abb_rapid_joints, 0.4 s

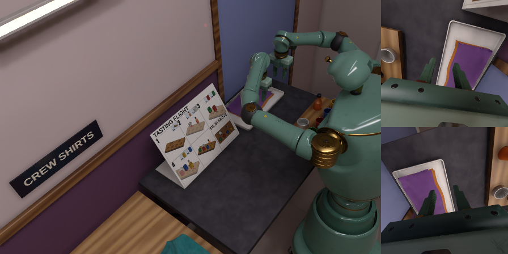R joints 104 40 -80 93 -132 127 98, 535 -209 169, 1 0 -100, -100 0 -1, 40. L joints 102 4 -77 73 135 -130 25, 529 -14 163, -1 0 -100, 100 0 -1, 40. Torso joints 264. Base. Camera -196 1100 1276, 54 -48 -69, -74 -66 -12
T_ROB_R: MoveAbsJ [104.4,39.8,-79.9,93.2,-132.0,127.4,98.4], vmax, fine, tool0;
T_ROB_R: g_MoveTo 40.0;
T_ROB_L: MoveAbsJ [102.3,4.1,-77.0,72.7,134.8,-129.8,25.3], vmax, fine, tool0;
T_ROB_L: g_MoveTo 39.9;
Set_torso [264.5];
Set_base [0.0,0.0,0.0];

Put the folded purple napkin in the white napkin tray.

Stop;
